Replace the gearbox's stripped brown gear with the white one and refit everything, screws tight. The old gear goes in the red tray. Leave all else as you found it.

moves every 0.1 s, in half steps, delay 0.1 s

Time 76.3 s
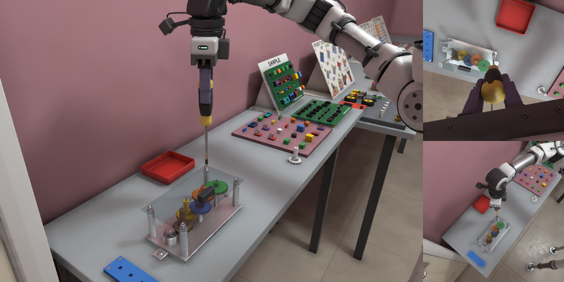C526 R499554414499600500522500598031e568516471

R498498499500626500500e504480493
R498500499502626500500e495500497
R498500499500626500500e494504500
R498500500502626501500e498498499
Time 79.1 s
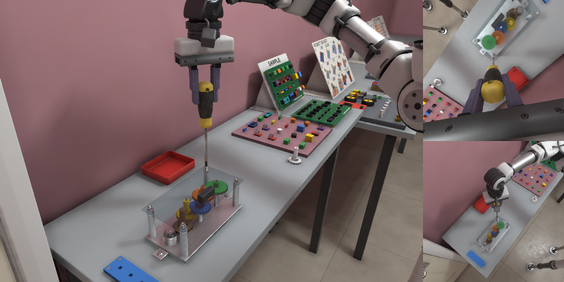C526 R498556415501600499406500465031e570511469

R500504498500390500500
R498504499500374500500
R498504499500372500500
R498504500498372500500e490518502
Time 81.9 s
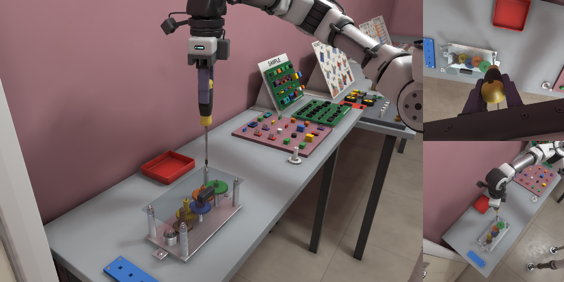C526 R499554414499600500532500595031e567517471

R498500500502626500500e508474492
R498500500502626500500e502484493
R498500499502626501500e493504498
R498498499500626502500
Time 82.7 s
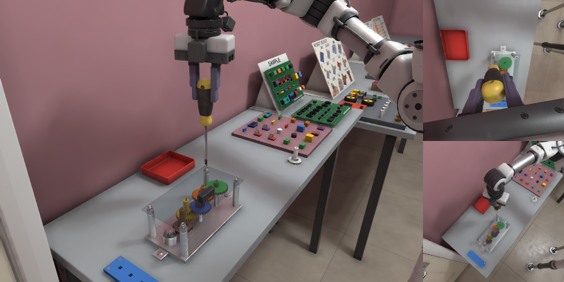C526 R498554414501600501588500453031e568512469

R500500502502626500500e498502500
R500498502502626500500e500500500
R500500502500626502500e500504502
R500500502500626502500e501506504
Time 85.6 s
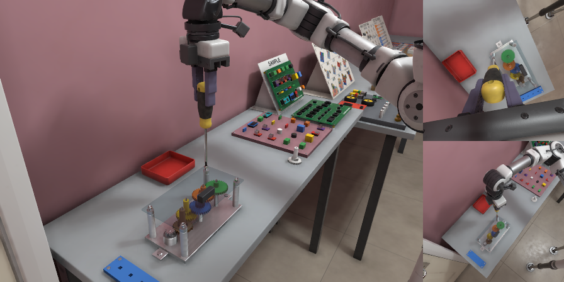C526 R498556414501600501567500425031e564520471

R501504498498372500500e500506502
R501504498498372500500e503502503
R502504500498370500500e505500503
R502504500498370500500e505502505
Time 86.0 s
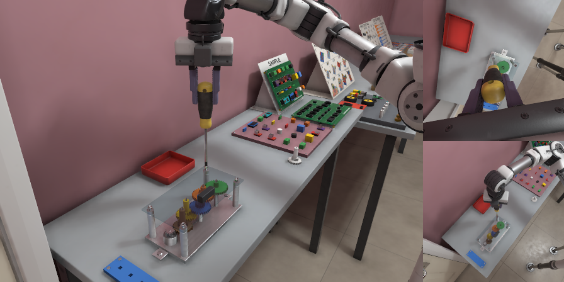C526 R498556414500600502600500503031e564520471

R502504500498372500500e505504505
R500504500498372500500e503504503
R500504500498372499500e505502503
R500504500498370499500e499512504
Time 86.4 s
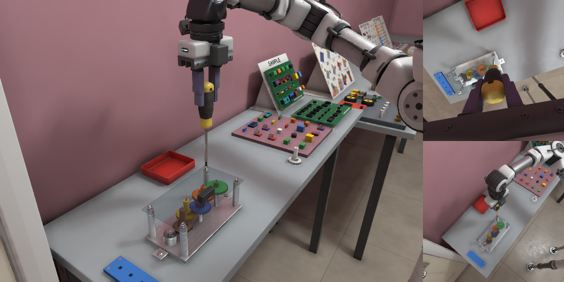C526 R499556414499600501561500579031e565520471

R500504500498370500500e503506503
R500504502498370500500
R500504502498380500500
R500504500498420499500
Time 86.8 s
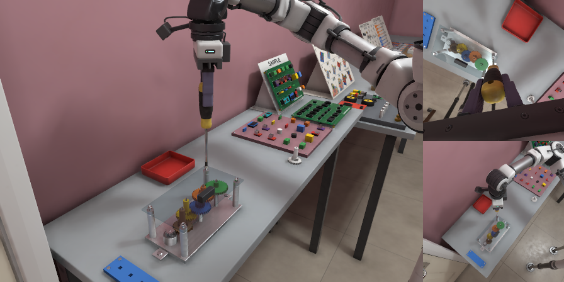C526 R499556414499600500489500599031e566522472

R500504500500466498500
hold
hold
hold
R500496500500508500500
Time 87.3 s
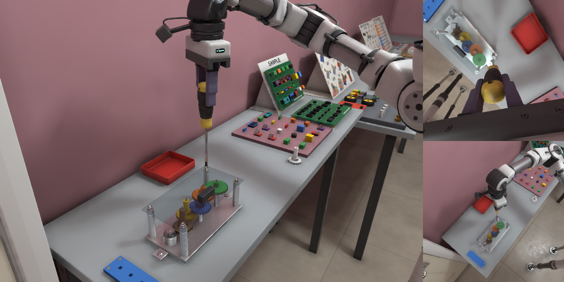C526 R499556414499600500455500589031e564525472

R500488498500520500500
R499480496500556500500e509464494
R500478494500592500500
R497478486500614500500
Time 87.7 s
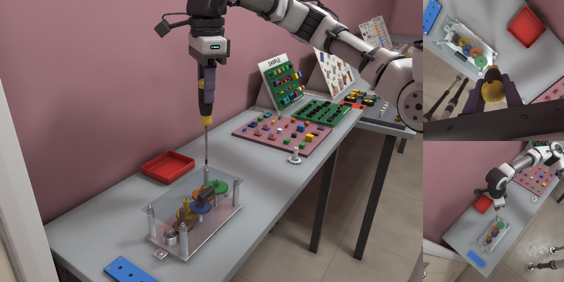C526 R499553414499600500479500598031e565523472

R494480477500616500500
R492486467500616500500
R492494461500618502500e487468472
R489498457500618502500e477482473
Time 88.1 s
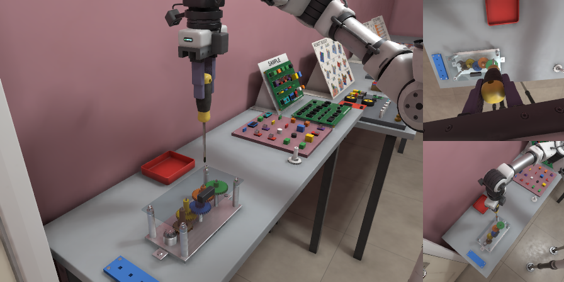C526 R498550410499600500547500588031e566512468

R488500453500618500500e466496473
R488500452500618500500e461506475
R487500450500618500500e462506472
R487500450500618502500e461502469
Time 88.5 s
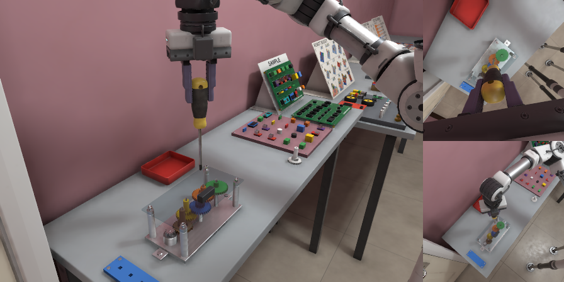C526 R496550401500600501597500526031e560510462

R487498448500618502500e466492465
R486500446500618500500e466496465
R487500448500618500500e464500464
R487500448500618500500e466500465
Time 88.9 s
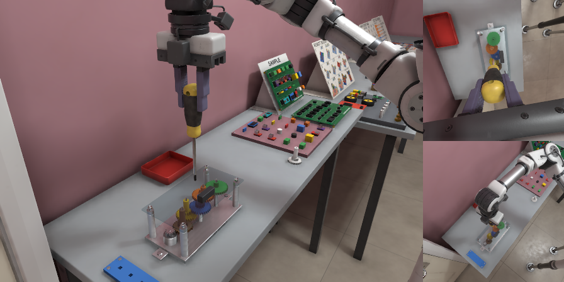C526 R493550389501600501580500440031e553509456

R487500448502618501500e467506467
R489500449502618501500e472498464
R490500451500618500500e471504466
R490500453500618500500e476500469
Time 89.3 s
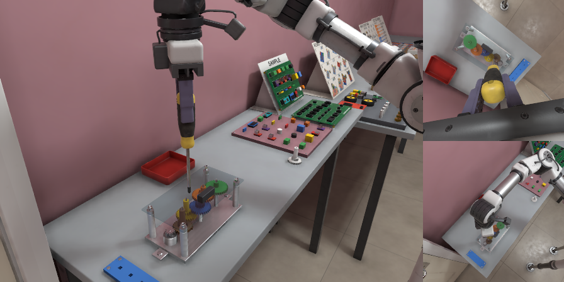C526 R490550379501600501511500401031e546510449

R491500455500618500500e474506470
R491502457502618501500e480500470
R492502461500618502500e481504474
R496510468500618502500e487502481
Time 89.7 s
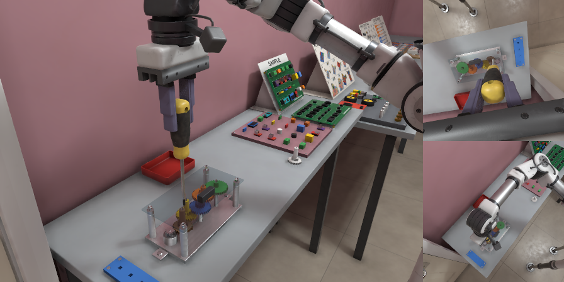C526 R489550371501600499443500418031e541510443

R498518476500618500500e486512487
R498522486500618500500e496500493
R500520492500610500500e505488497
R501512498500572500500e508484498
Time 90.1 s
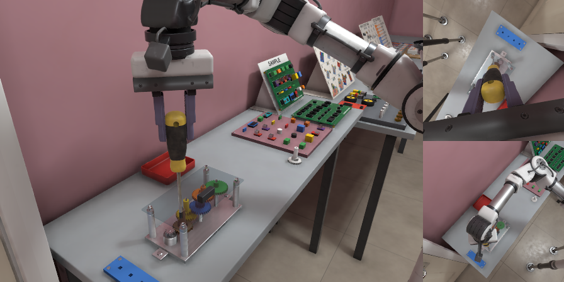C526 R488554365500600499400500494031e539511440

R502504500500530500500e502494500
hold
hold
R500500500500500500500
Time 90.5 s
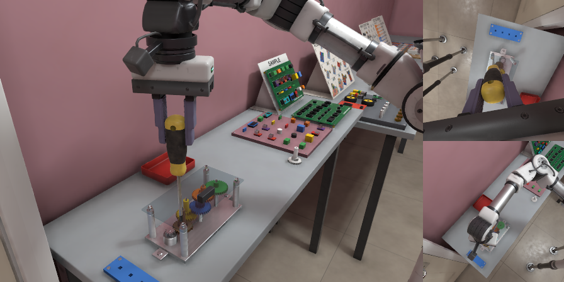C526 R488555365500600499401500516031e540509440

R502500500
R506500499
R506502499
R503502497
R502506500
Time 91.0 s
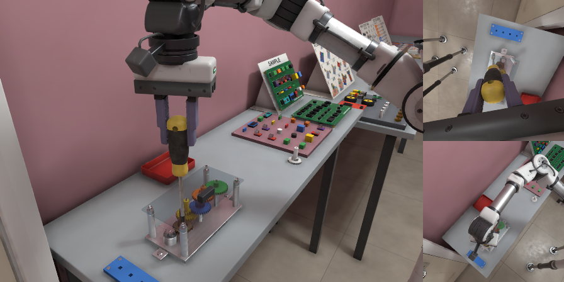C526 R489555365500600499401500517031e540509440

R500510500
R500510500500474500500
R498506500500428500500
R498504499500390498500
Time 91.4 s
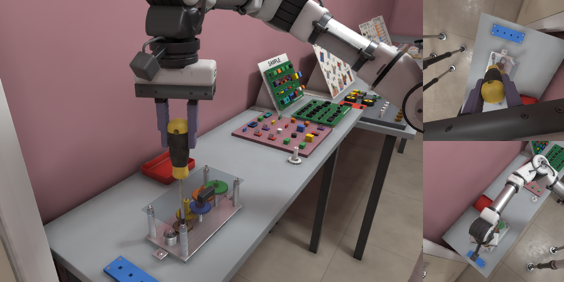C526 R489556365499600499400500505031e540510440

R496504501500376498500
R498504499500374498500e479544499
R498504500498372499500
R498504499498372499500
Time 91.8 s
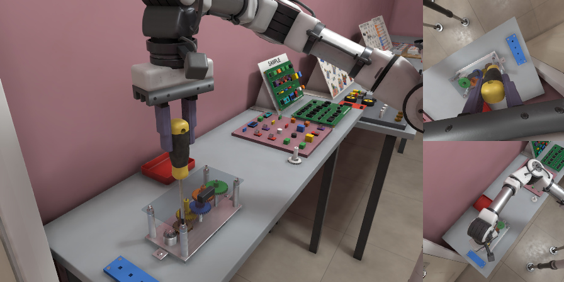C526 R489556364501600499429500430031e537517440

R498502499498372499500e491522496
R500502498500374500500e497504495
R500502498498374500500
R500502498498374500500e499494496
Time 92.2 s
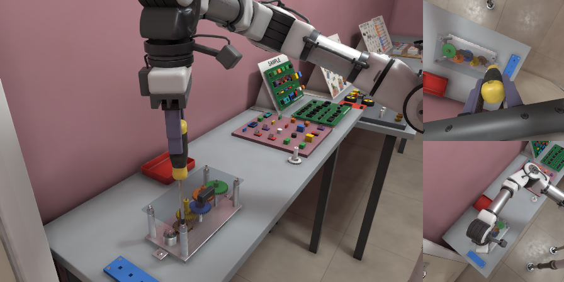C526 R489556364502600500509500400031e534521439

R500502498498374500500
R500502498498374500500e498506500
R500502498498372500500e502496500
R500502498498372500500
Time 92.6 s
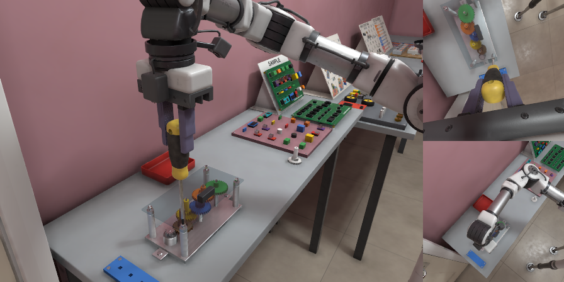C526 R489556364501600501582500442031e534522438

R501502498498374500500e500498500
R501502498498374500500e503496503
R500502500498374500500
R502502500498374500500e501504506
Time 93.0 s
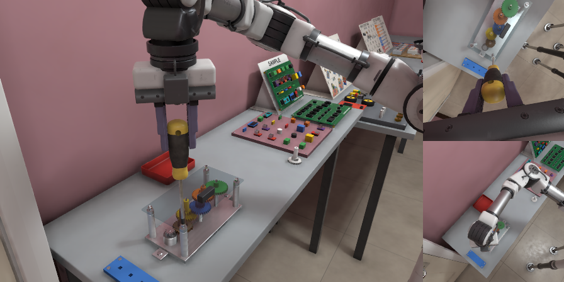C526 R489556364500600502597499526031e534521438

R500502500498374500500e504502509
R500502500498374500500
R500502502498374499500e503498505
R500502502498374499500
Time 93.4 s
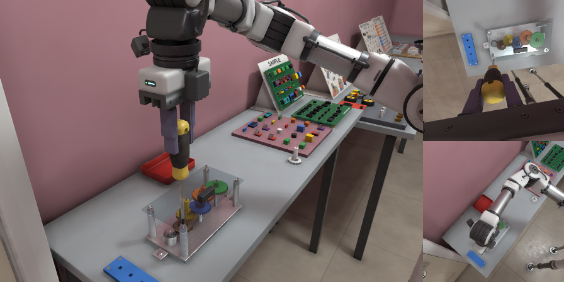C526 R489556364499600501543499590031e534522439

R500502502498374499500e500510506
R500502500498372499500e503500505
R498502500498372499500
R500502500498400499500
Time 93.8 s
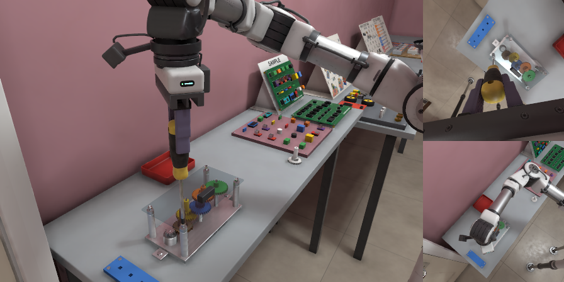C526 R489556364499600500458500591031e535522440

R500502500498446500500
hold
hold
hold
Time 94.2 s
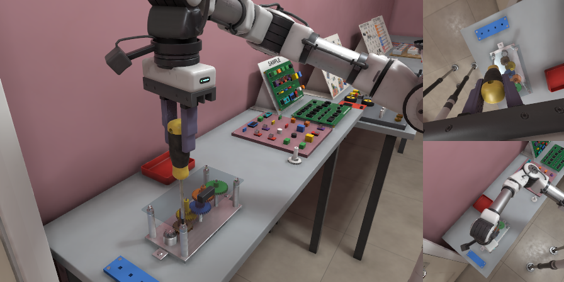C526 R490556365499600499429500571031e534524441

R500496498500506498500
R500490498500520500500
R500488498500558500500
R500490500500598500500
R500496500500620500500
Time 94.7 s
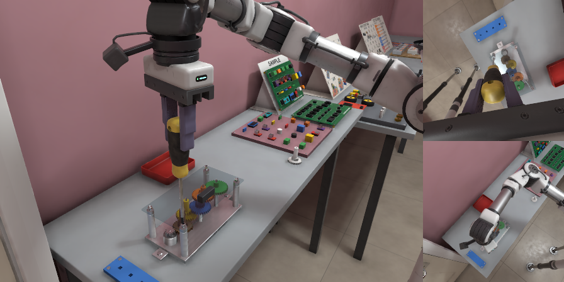C526 R489555364499600500442500582031e535522440

R500498498500626502500
R501500498500626502500e517458496
R500500498500626500500
R500500498500626500500e505484495
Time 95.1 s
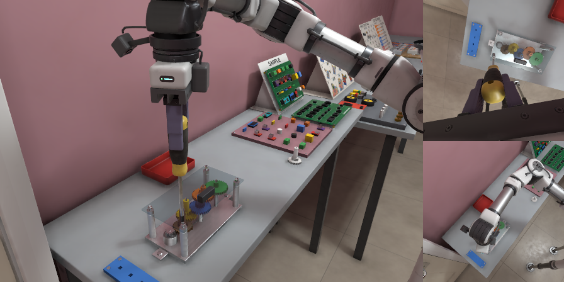C526 R489555364498600501523500597031e537515439

R498498499500626500500
R498500499500626502500e497500497
R498498500502626501500e499498496
R498500500500626500500e497502497
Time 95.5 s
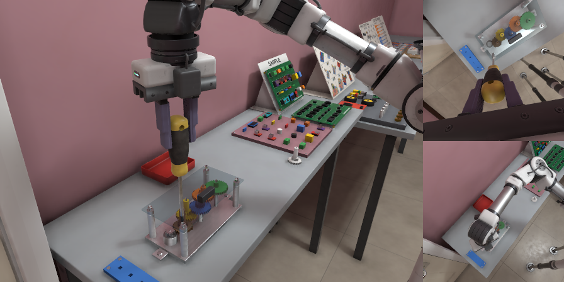C526 R489555364499600501589500545031e538511438

R498500500500626500500e497500495
R498500500500626502500
R498500500502626501500e500500500
R499498502502626500500e500500500
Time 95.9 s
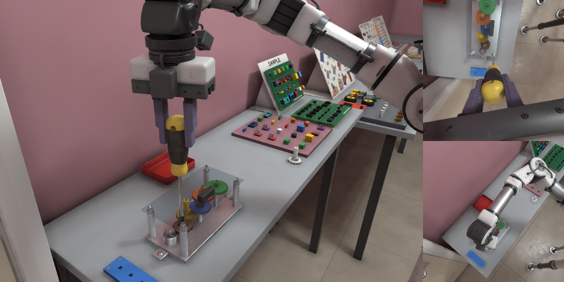C526 R489555364501600501592500462031e538511438

R500500502500626500500e495512503
R500500502502626501500
R500500502502626501500e501504504
R500498502500626500500
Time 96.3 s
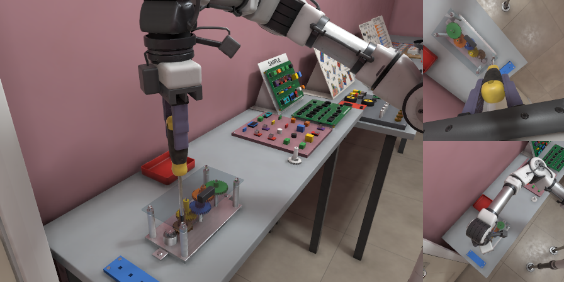C526 R489555364501600500530500405031e538511438

R500500502500626500500e500510506
R500498502500626500500e503498505
R502500500502618500500e498512507
R500500502502578500500e497510505
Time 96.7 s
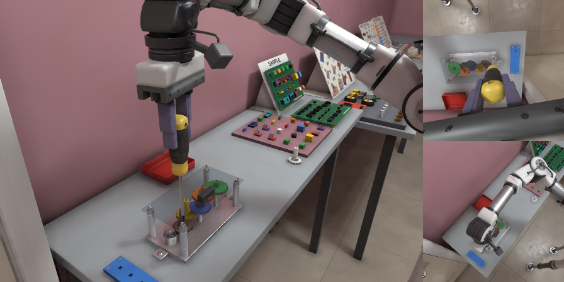C526 R489555364501600499447500415031e539512439

R500500500500532500500
R500500500500506500500
hold
hold
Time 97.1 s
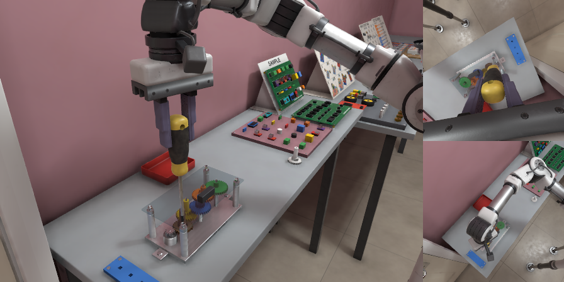C526 R489555365501600499421500439031e538513440

R500502500
R500506502
R500510502
R500512500500492500500
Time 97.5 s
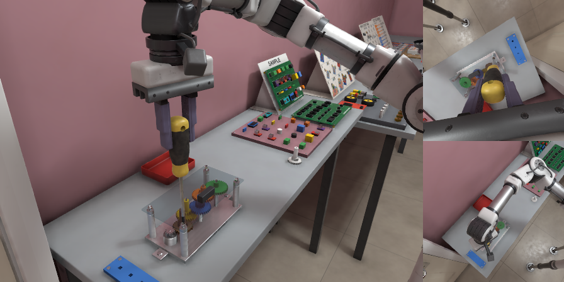C526 R489555365501600499421500439031e538513440

R500508498500452500500
R500504498500406500500
R500504498500378498500
R500504498500372498500e483540498
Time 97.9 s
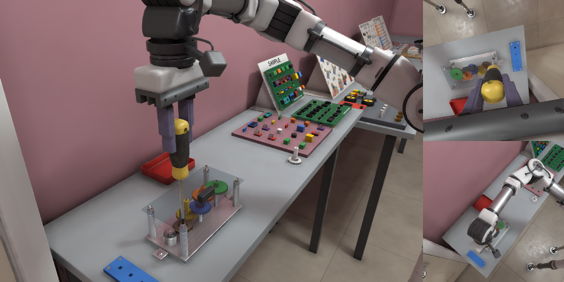C526 R489556364501600499443500418031e537516440

R500504498500372498500
R500504500498372499500e493514498
R500504500498372499500
R501504498500370500500e498504499
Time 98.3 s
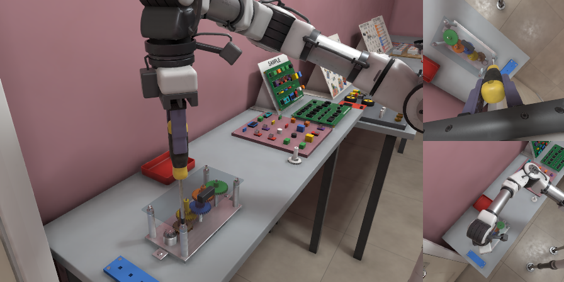C526 R489556364501600500537500407031e534521439

R501504498500370500500e500496498
R500504498500370498500
R500504500500372498500e500502502
R502504500500372498500e502498501
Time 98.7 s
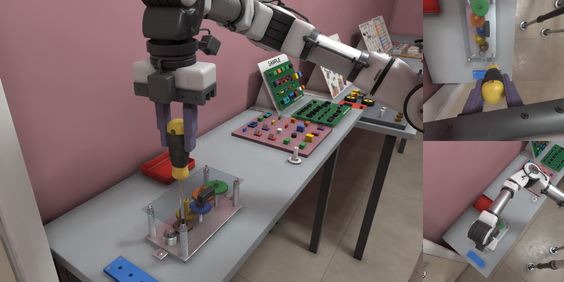C526 R489556364501600501591500459031e534521439

R502504500498372500500
R502504500498370500500e503498505
R500504500498370499500
R502504500500370498500e504502507
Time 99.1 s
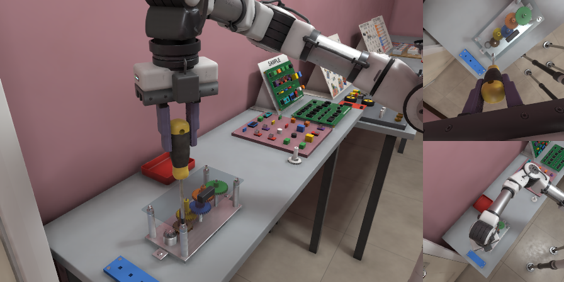C526 R489556364499600501584500554031e534521439

R502504500500372500500e503498503
R500504502498372499500
R500504502498372499500e500508506
R500504502498370499500e501502504
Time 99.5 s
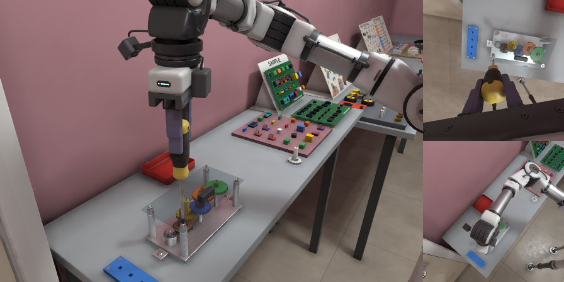C526 R490556364498600501513500599031e535522440

R500504500500370498500
R500502500500380498500
R500496500500426498500
R500490500498482499500
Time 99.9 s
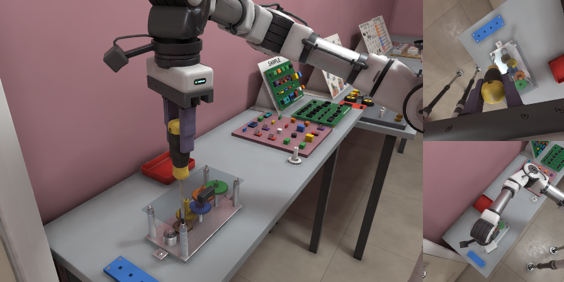C526 R490556364499600500435499576031e534524440

R500488500500548500500
R500492498500596500500
R500496498500622500500
R501498498500626500500
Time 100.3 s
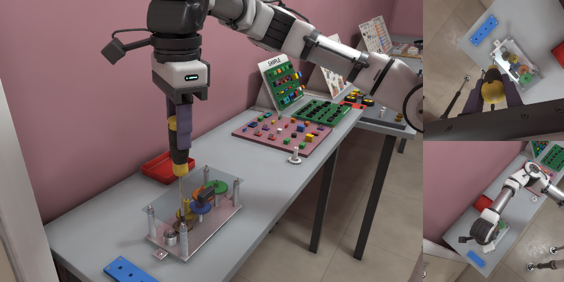C526 R490555364499600500469500595031e535521440

R500498498500626502500
R500500498502626501500e511470495
R500500498500626500500
R500500498500626500500
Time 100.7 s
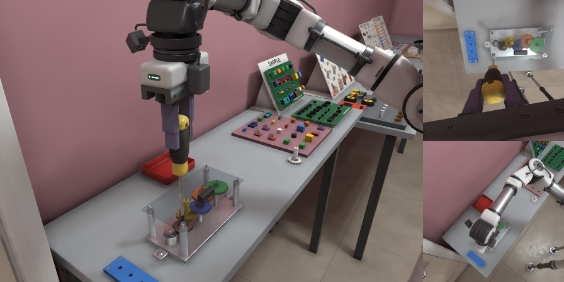C526 R490554364499600501553500585031e537515439

R498498499500626502500e505486495
R498500500500626502500e501494496
R498500500500624500500e493508496
R496498501500626500500e498500499
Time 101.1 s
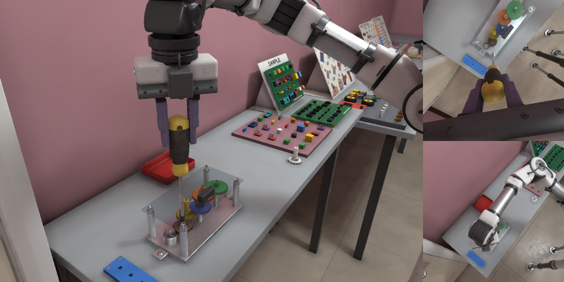C526 R489555364500600501599500515031e538512438

R498500500500626500500e497500497
R499500502502626501500e502498500
R500500502502626501500
R500498502502626501500e500500500
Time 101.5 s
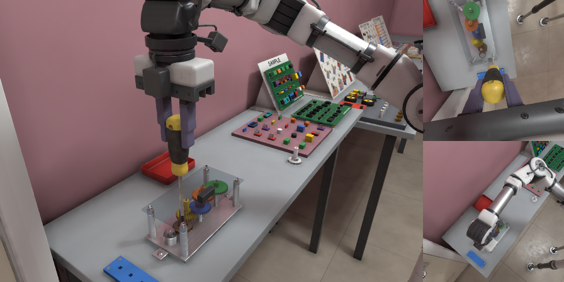C526 R489554364501600501575500434031e538512438

R500498502500626500500
R499502502500626500500e495512503
R499500502500626500500e501500504
R500500500500626502500e499506504
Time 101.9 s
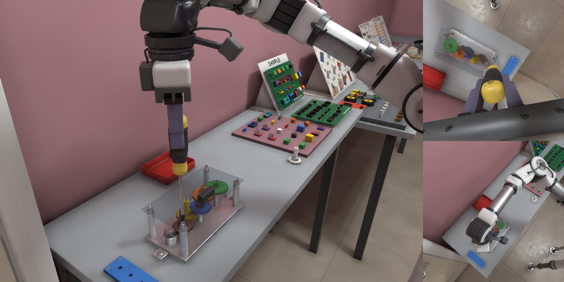C526 R489554364502600500498500400031e539511438

R502498501502626501500e501504506
R502500501502618500500
R500500502500578500500
R500498500500534500500
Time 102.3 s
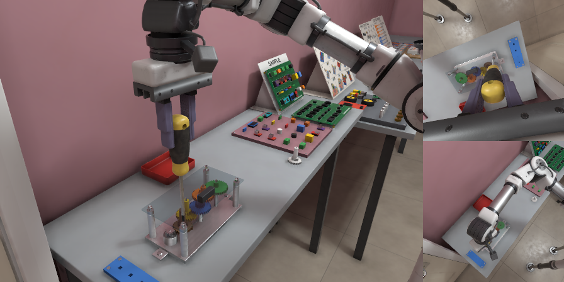C526 R489554365501600499431500428031e539512439

hold
R500500500
hold
R500502500
R500504500
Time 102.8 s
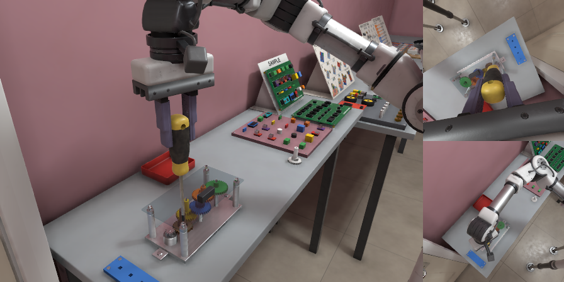C526 R489554365501600499421500439031e540510439

R500510500
R500512500
R498510500500474500500
R498506500500428500500
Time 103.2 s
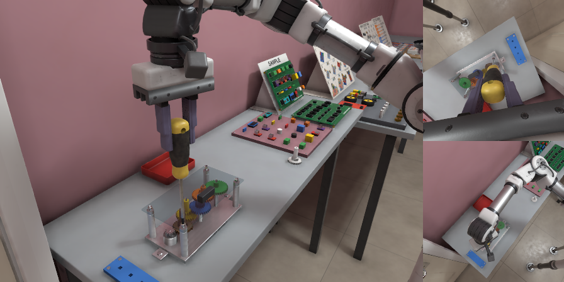C526 R489556365501600499421500438031e539511440

R498504499500390498500e482540501
R500504498500374498500
R500504498500372498500
R500504498498370500500
